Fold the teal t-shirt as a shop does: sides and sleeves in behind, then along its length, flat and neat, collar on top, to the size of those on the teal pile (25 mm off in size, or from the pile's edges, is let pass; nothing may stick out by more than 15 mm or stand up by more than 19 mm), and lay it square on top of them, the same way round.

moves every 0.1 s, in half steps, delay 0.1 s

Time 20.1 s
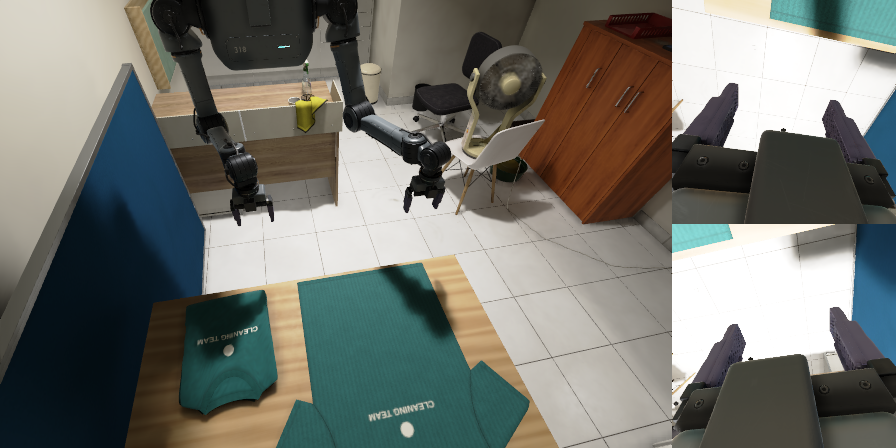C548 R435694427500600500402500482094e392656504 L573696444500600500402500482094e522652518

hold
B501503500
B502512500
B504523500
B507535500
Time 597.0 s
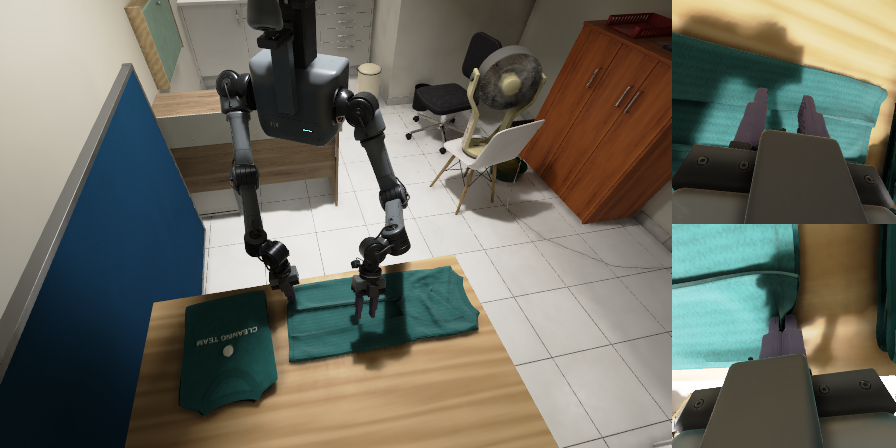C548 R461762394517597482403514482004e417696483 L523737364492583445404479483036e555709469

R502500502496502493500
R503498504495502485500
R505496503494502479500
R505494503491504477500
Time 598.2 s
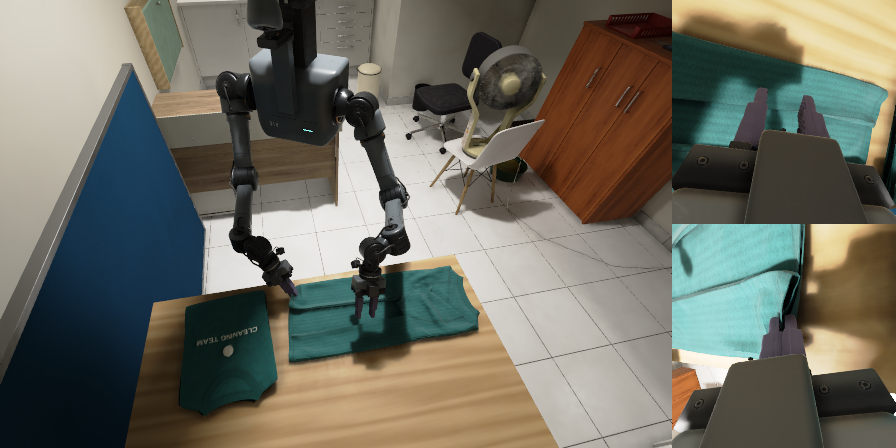C548 R464758395551579466414549484004e412708495 L523737364492583445404479483036e555709469

R502498500498500498500
hold
hold
hold
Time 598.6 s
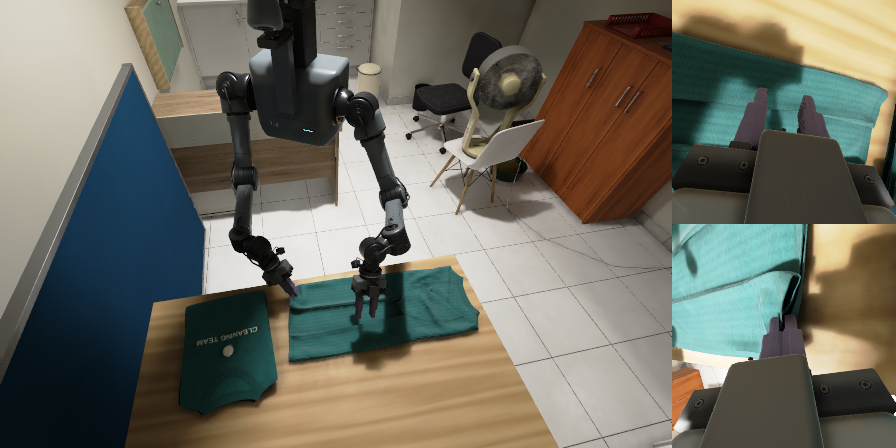C548 R464757395552578465415550484004e412708496 L523737364492583445404479483036e555709469

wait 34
L495500497
L487500495502500500500
L478500492504500497500
L469500488505500497500
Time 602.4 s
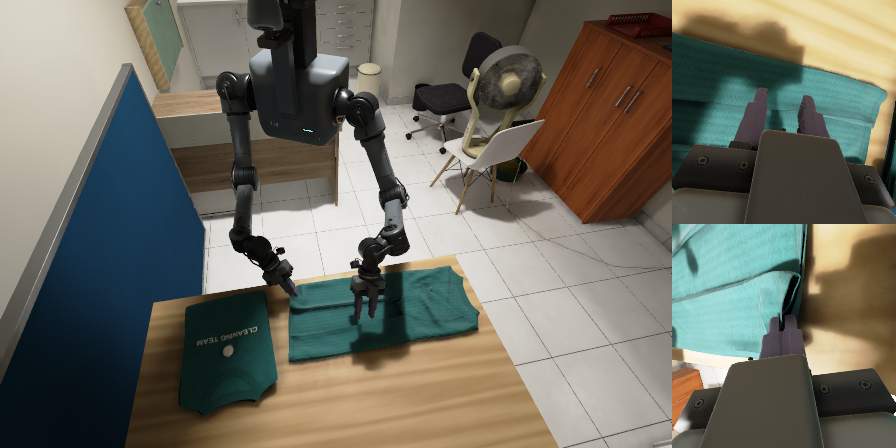C548 R464758395552578465415550484004e412708496 L522737364492583445404480483036e554709468

L458500484507500494500
L449502482507500494500
L443504479509500494500
L441506479509500494500
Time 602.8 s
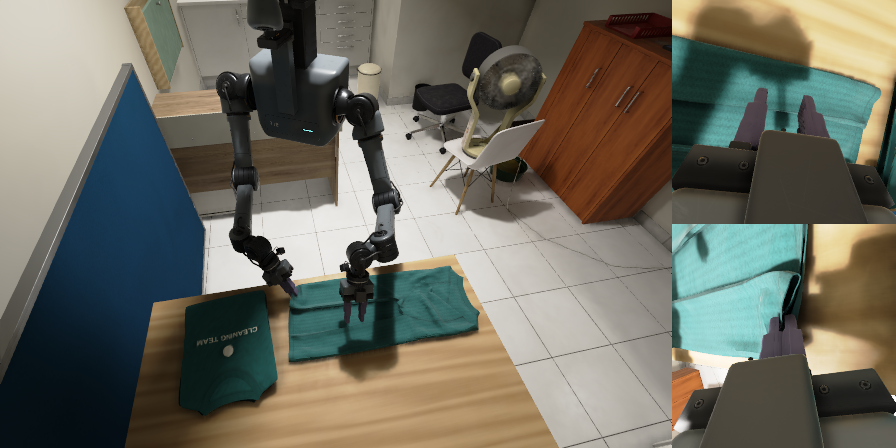C548 R464757395552578465415550484004e412708496 L513737361495586449403484482036e546707461

L441506479509502494500
L443506483509502494500
L443506483509500494500
L444508485509500492503
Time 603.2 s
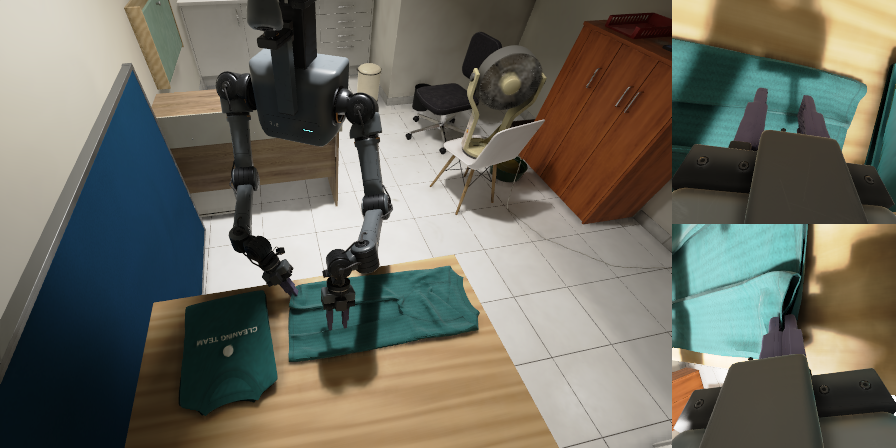C548 R464757395552578465415550484004e412708496 L499739356499590456402490482036e536704452

L444510485509500492500
L444510487511500494500
L442514487511500494500
L438520488509500494500
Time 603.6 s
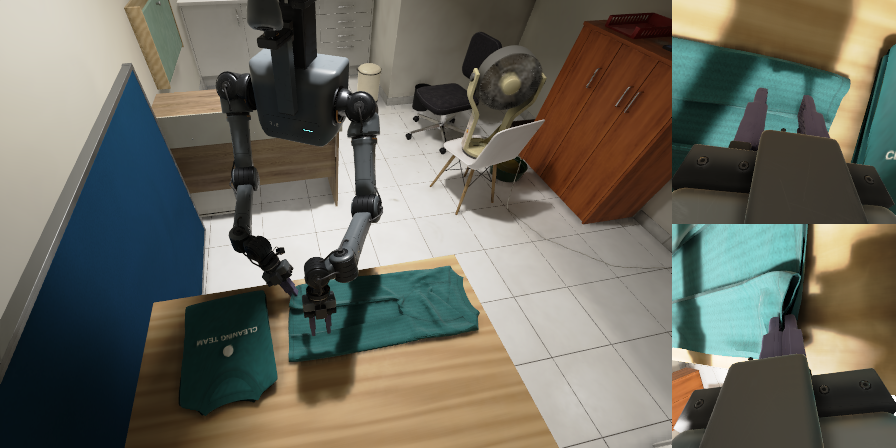C548 R464758395552578465415550484004e412708496 L487741353504593463402497482036e526698445

L439526490509500494500
R500500500 L439532490509500494500
L447538488509500494500
L455540491511500494500
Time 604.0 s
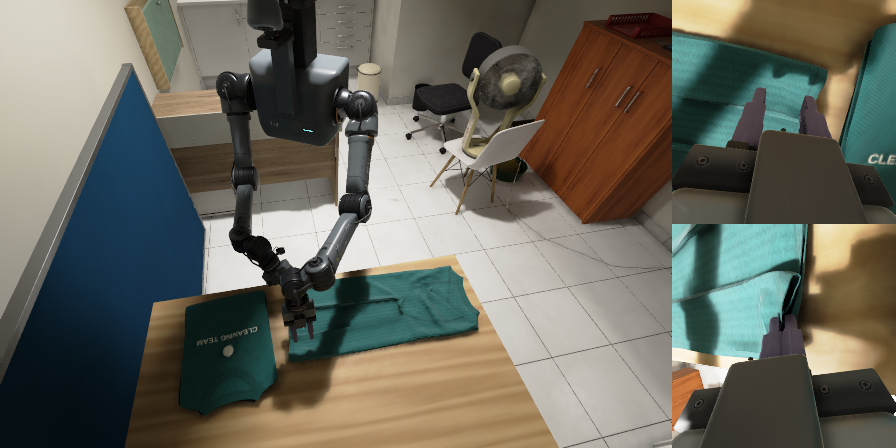C548 R464758395552578465415550484004e412708496 L473747351509595470402503481039e515690438

L466540495509500494500
L477542497507500494500
L489540498507500496500
L493532497505500497500
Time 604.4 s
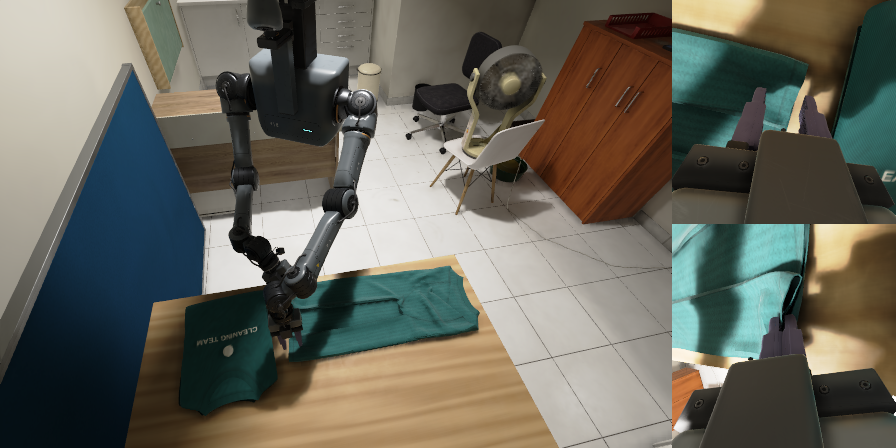C548 R464757395552578465415550484004e412708496 L465756349514596477402509482039e502680434

L498524498
L498518500502500498495
L502512502e489500504
L502504502e509518504
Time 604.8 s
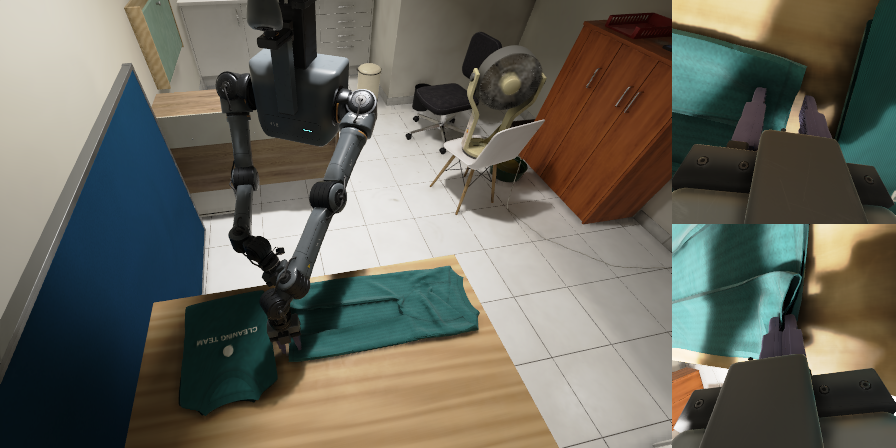C548 R464757395552578465415550484004e412708496 L465762349516597480402512482039e493672433

L507504503e515522505
L507504503500500500495e513520505
L507504503
L507502503500500500495
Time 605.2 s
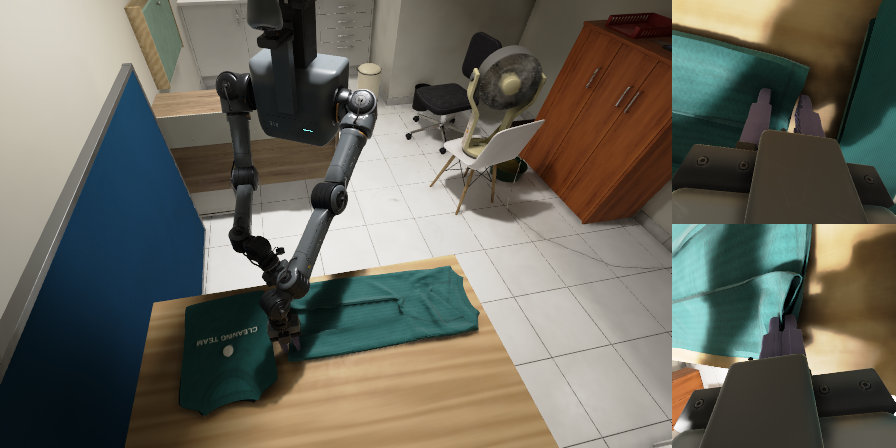C548 R464757395552578465415550484004e412708496 L465762349515597480402512482029e496676434

L509502502
L507502503500500498495
L505502503
L502502502500498500495
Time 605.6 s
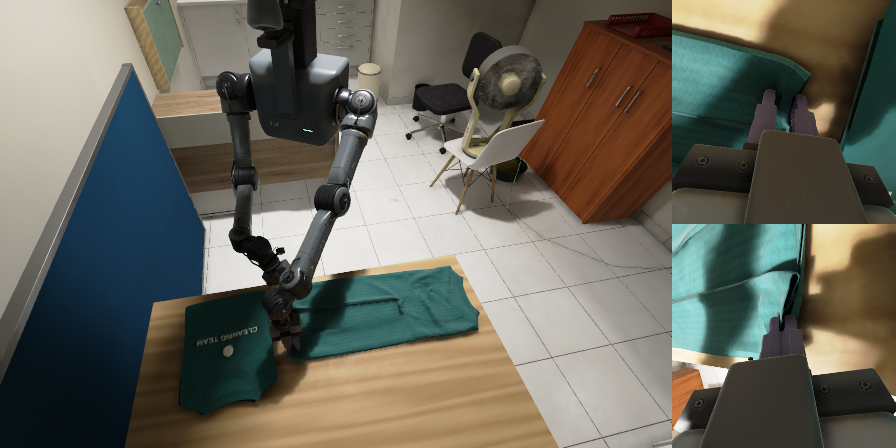C548 R464757395552578465415550484004e412708496 L466762349516597480402512482020e498678435

L504502501
L505502503500500500495
L505504503
L505504503500500500497
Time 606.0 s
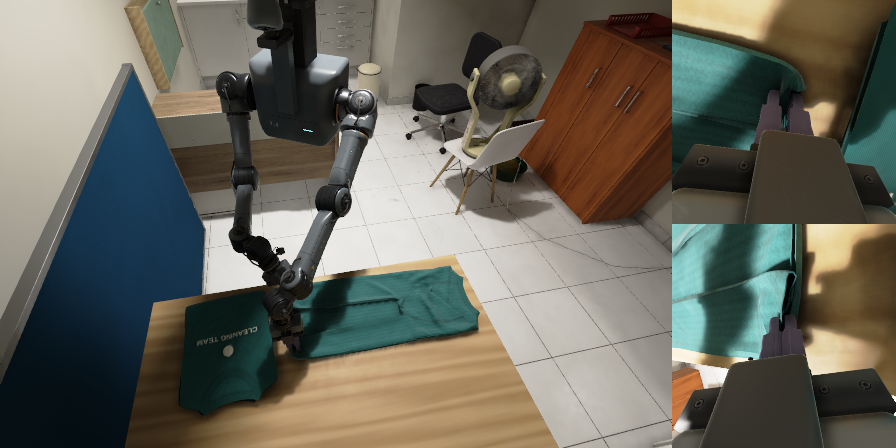C548 R464757395552578465415550484004e412708496 L467762349516597480402512482011e499679435

L505504503
L507504503502500500497
L507504503
L505504503
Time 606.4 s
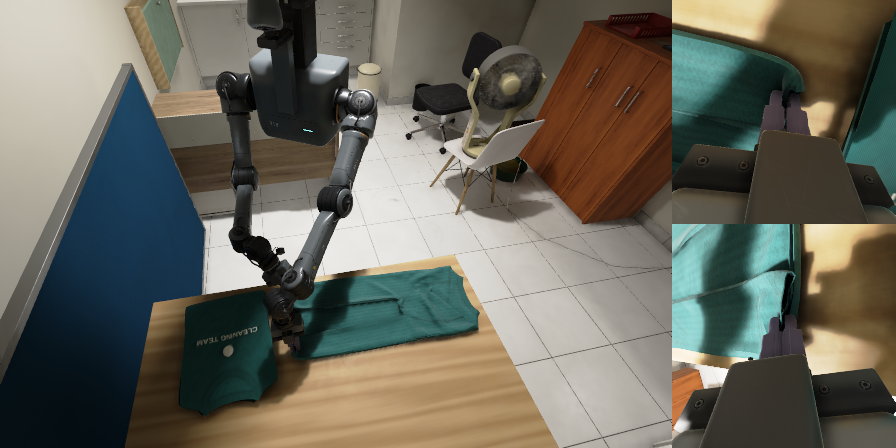C548 R464757395552578465415550484004e412708496 L468762350516597480402513482006e500680435

hold
L505504503500500500497
L502504502500500500505
L502504502500500500505
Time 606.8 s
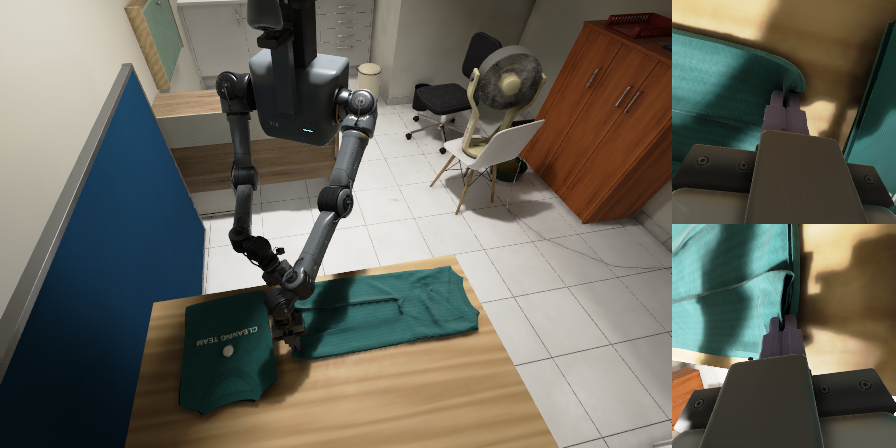C548 R464757395552578465415550484004e412708496 L468761350516597480402513482005e500681435

hold
hold
hold
hold
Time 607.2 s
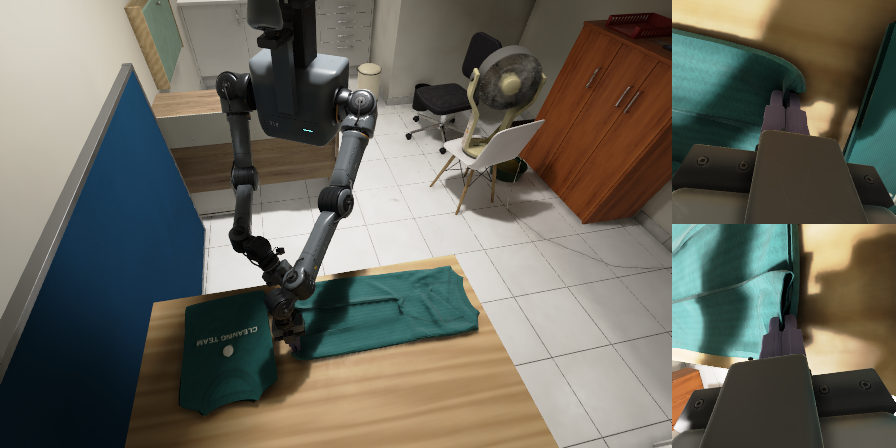C548 R464757395552578465415550484004e412708496 L468762350516597480402513482005e500681435

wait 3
R500498502 L503502504
R500496502 L505498503
R502494502500502498500 L507490503498500500500
R504490499498502498500 L506482501498500498500
R504486501 L509480502497500496500
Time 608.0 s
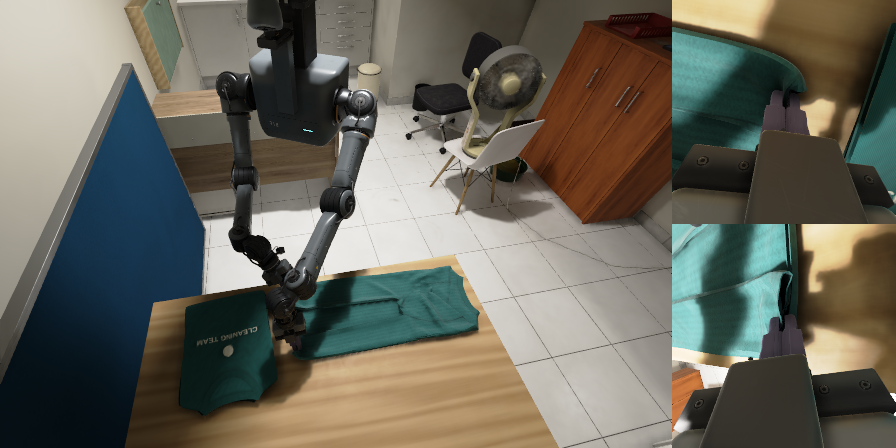C548 R464757395552578464415550484004e412708496 L469760350516596479402512482005e503683436

R504484501498502498500 L511476502
R504484501496502499500 L513474503498500498500
R507482503496502499500 L515474503496502499500
R509480502496502499500 L515472501496502499500
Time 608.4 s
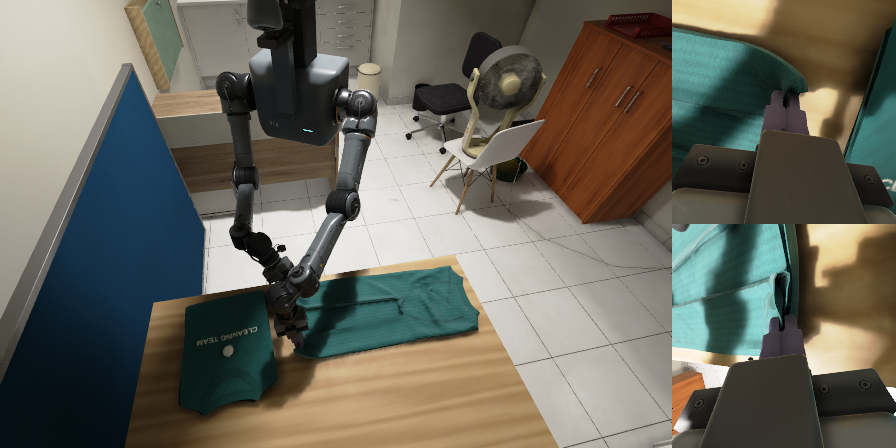C548 R465753395552576462415550484004e413710498 L471755350518596477403514482005e507687437

R513478502496502499500e495502503 L515472501498500498500
R515476501496502499500e487500498 L517470503498500498500
R515476501496502499500e494502499 L517470503496500499500
R517476503 L517472503
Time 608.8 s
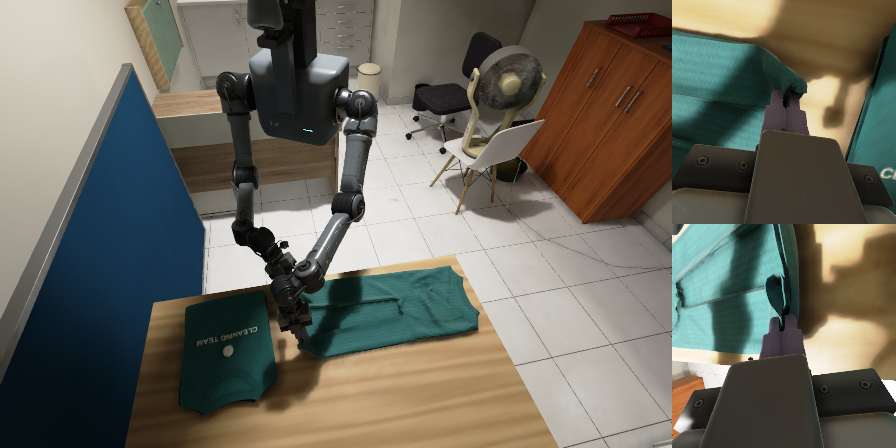C548 R468748396552575458415550484004e412710499 L475749351518595474403514482005e511690439

R517476505498502498500 L515476503498500500500
R513482502 L510480500498500500500
R506490501498502500500 L506488501
R502494500
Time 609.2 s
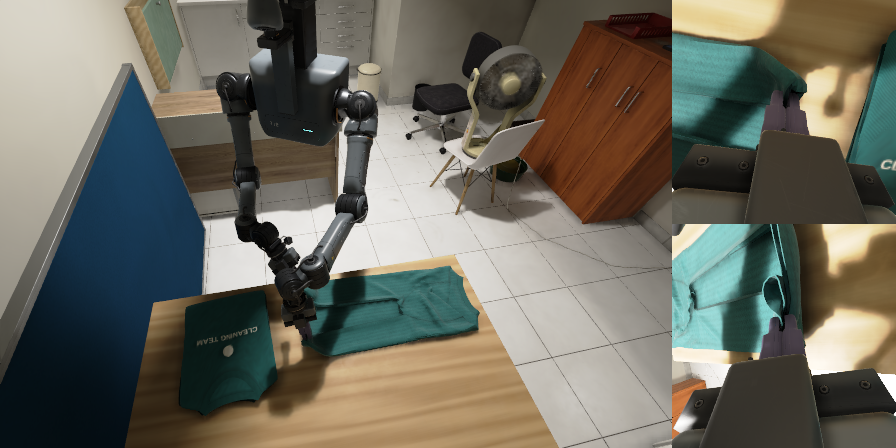C548 R471743396552574456415550484004e413711500 L478743351518594472403514482005e514693441

hold
L500500500
hold
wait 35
R504496501 L504494501498500500500
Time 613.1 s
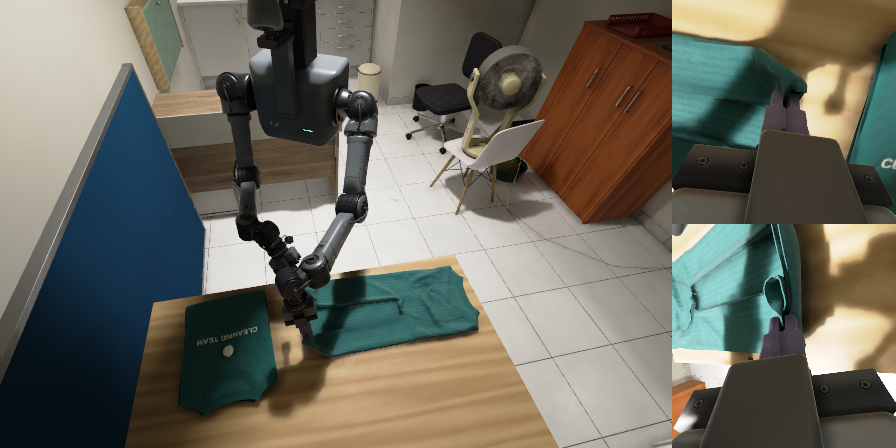C548 R471743396551573456415550484004e413711500 L478743351518594472403514482005e514693441

R508488500498500500500 L508488500
R515478503496502501500e494500499 L515478501496500501500
R521468504494504501500e485500497 L521468502
R523462503492504502500 L524464505496500503500
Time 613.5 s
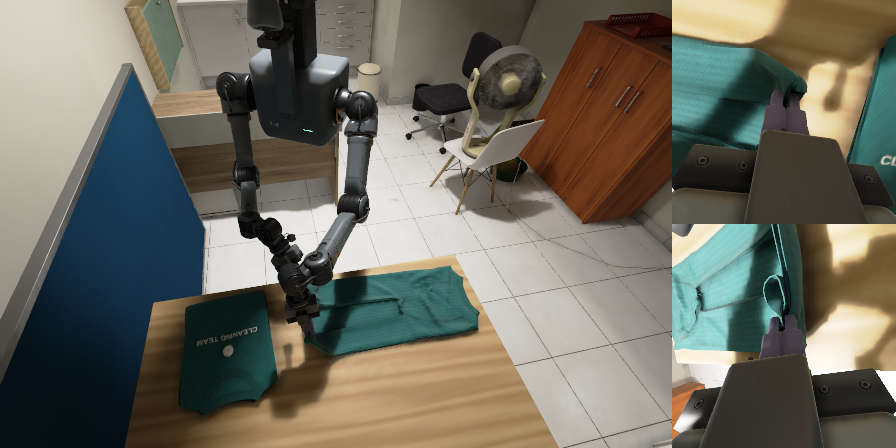C548 R474739397550573453414549484004e413711500 L481739352518594470403513482005e515695442

R527460505492504502500 L526458505495500503500
R532458506492504502500 L529458504494502501500
R531458504490504502500 L531458504494502501500
R529458502490504502500 L529460504495500503500
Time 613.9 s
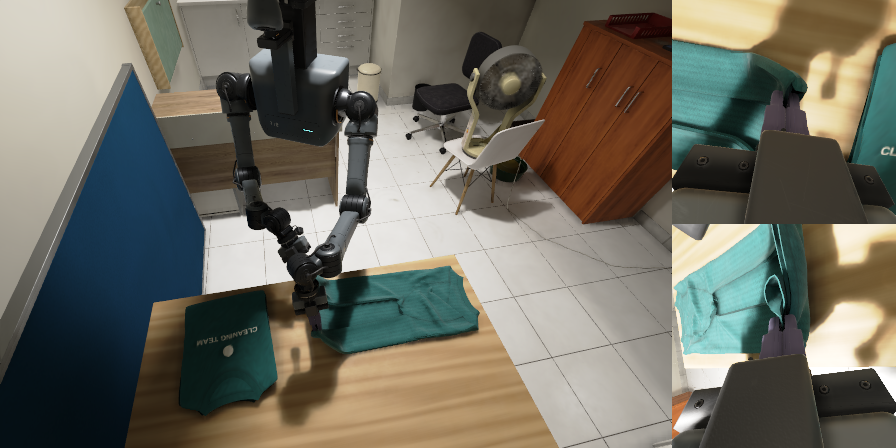C548 R480730398548571447413547484004e413711500 L487730353516593466402510482005e517698445

R527460505490504502500 L527460505495500503500
R530460506490504502500 L529460504493500504500
R529462504491504504500 L531462504493500506500
R531462504493504504500 L532462506493500506500
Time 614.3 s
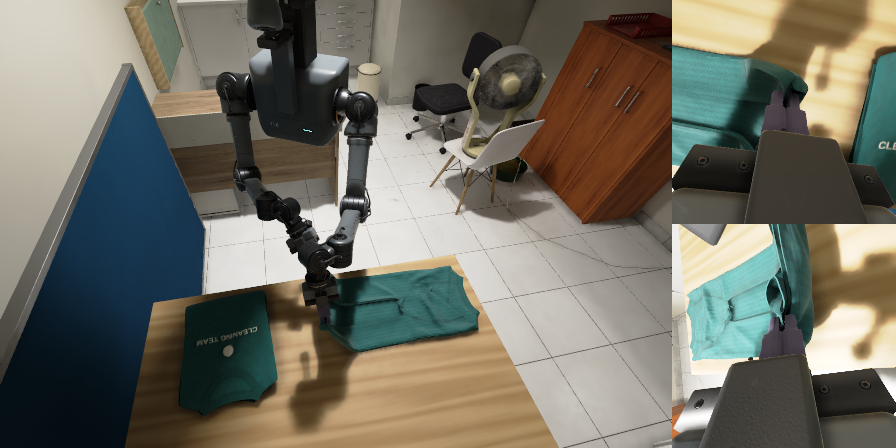C548 R486721399544567441412544484004e414711500 L494721354513591462402506482005e517701448

R531462504493504504500 L531464504493500504500
R529466504493502504500 L527468505493500504500e491504506
R525472503492502502500 L525472503495500503500
R517480503494502501500 L517480503496500503500
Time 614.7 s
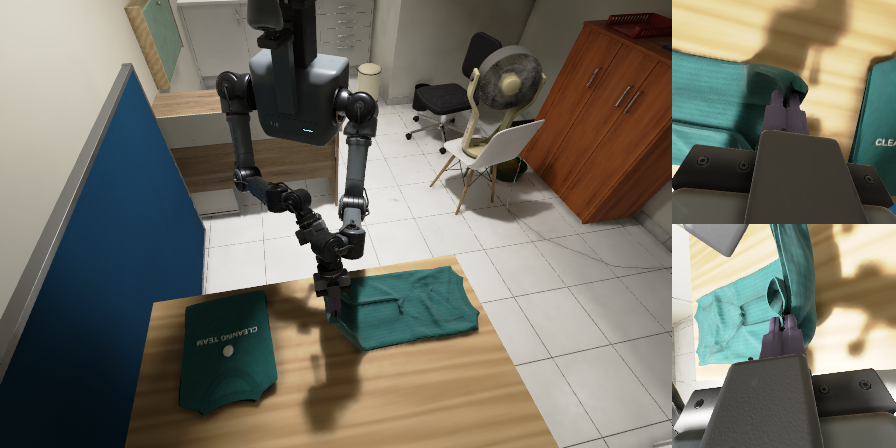C548 R493713399541565436410540483004e414708496 L500713355509590457402501482005e515703450

R509488502496502501500 L511488502
R504494501 L504494501498500500500
hold
hold
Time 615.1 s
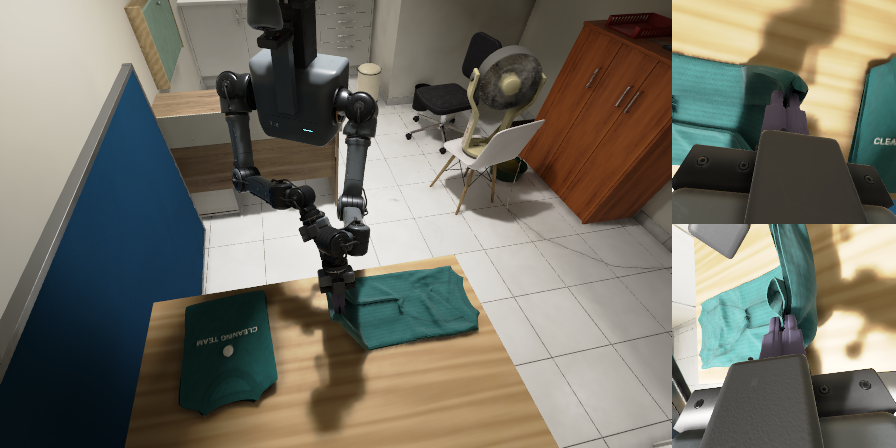C548 R495711400540564434410539483004e413707495 L502711355508589455402500482005e514703451

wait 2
B500501500
B497506500
B492516500
B486526500
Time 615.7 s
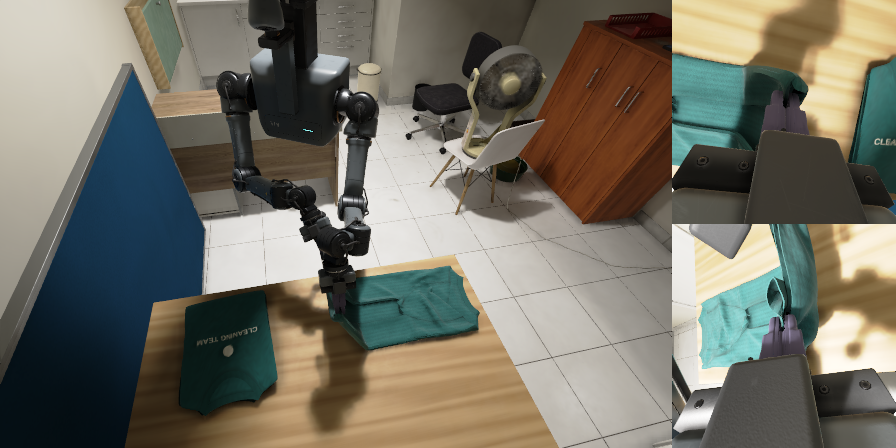C548 R496711400540564434410539483004e415707495 L503711355508589455402500482005e515704451

R509500502500500500500 B481536500
B477544500
B474550500
B472553500
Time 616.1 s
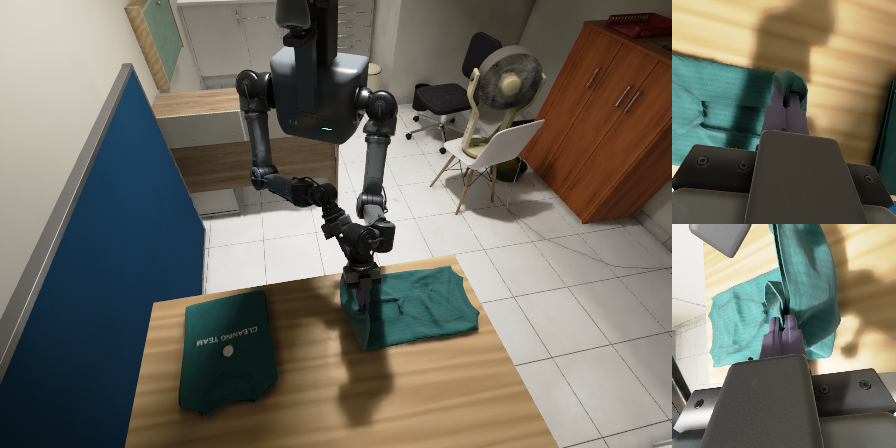C548 R516711403540564434410539483004e431707497 L523711358508589455402500482005e532703454

B471556500
B471556500
B472555500
B473551500
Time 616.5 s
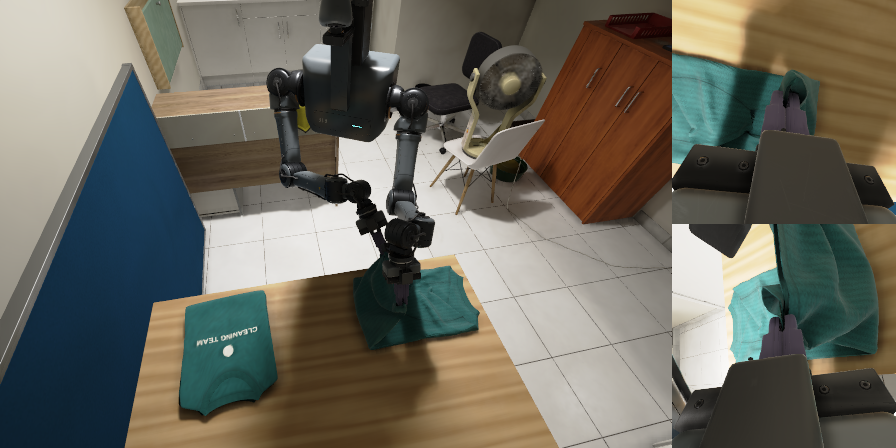C548 R544711407540564434410539483004e459707502 L551711362508589455402500482005e559704458

B476546500
B480538500
B485530500
B489520500
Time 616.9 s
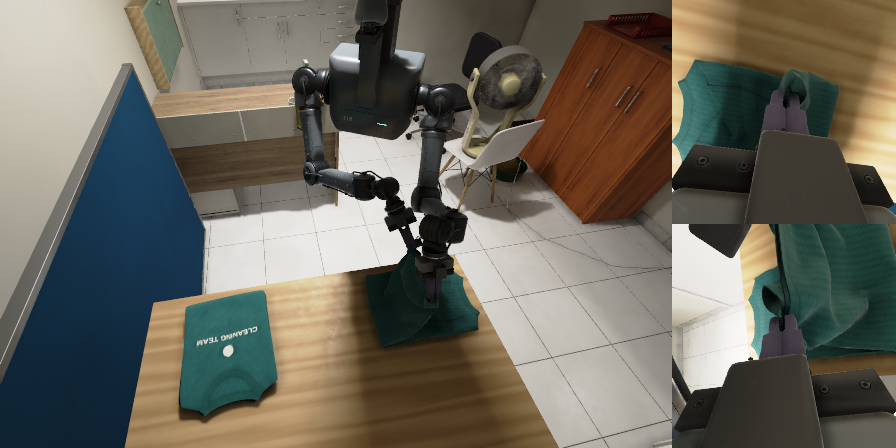C548 R566711411540564434410539483004e482707505 L573711366508589455402500482005e582704461

B495510500
hold
hold
R498498498
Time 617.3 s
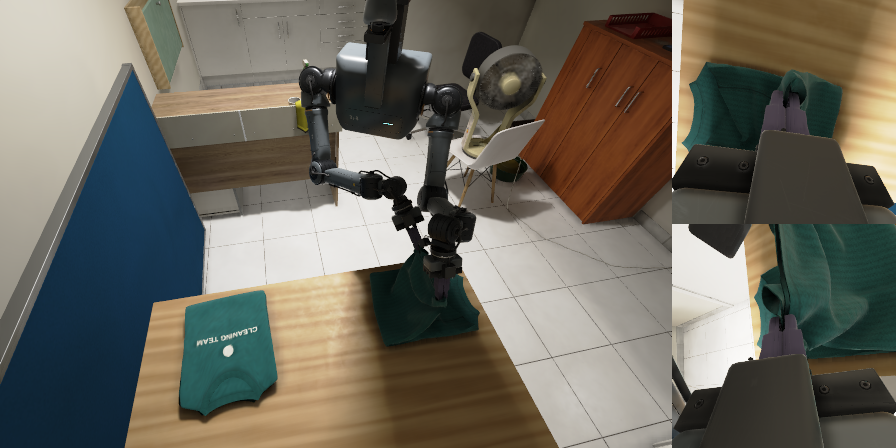C548 R570711411540564434409539483004e488707506 L577711366508589455402500482005e589704462

hold
hold
hold
hold
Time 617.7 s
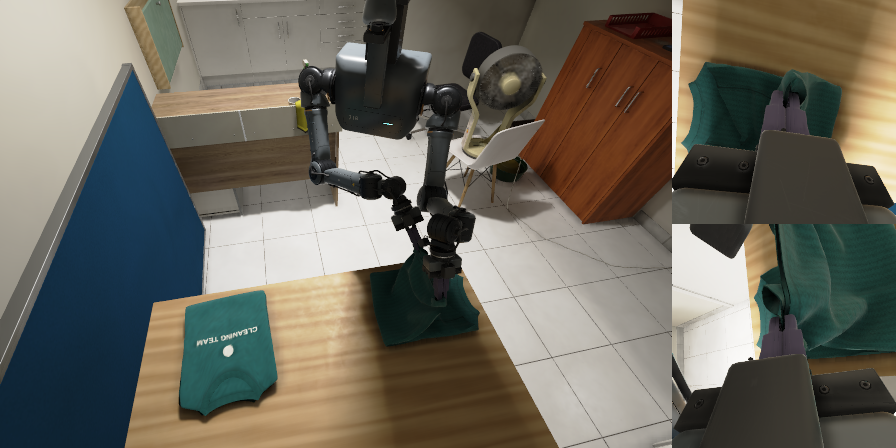C548 R570711411540564434410539483004e488707506 L577711366508589455402500482005e588703462

hold
hold
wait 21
R498500500 L498500500
R496500499 L496500499 B500501501
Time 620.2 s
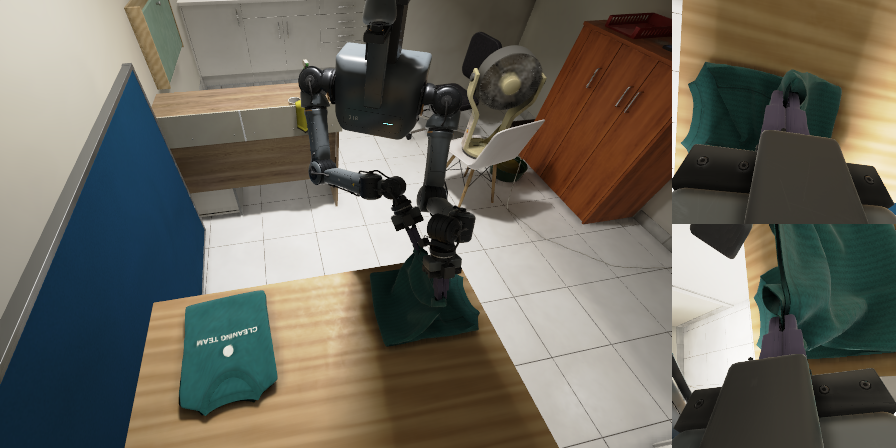C548 R570711411540564434410539483004e488707506 L577711366508589455402500482005e588704462

R494500499 L491500498 B499502501
R491500498 L491498498 B498503501
R487500498500502500500 L487500498500502500500 B498504502
R483500497 L481500498 B497505503
